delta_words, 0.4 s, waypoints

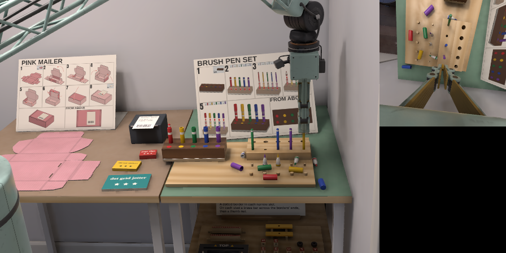R 300 619 1457, 0 100 0, 16 0 99, 6. Base. Camera 1519, -3 38 93, 100 9 0

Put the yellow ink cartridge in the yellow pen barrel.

R left 16 up 95 away 4 cw 5 close 6 B500500500
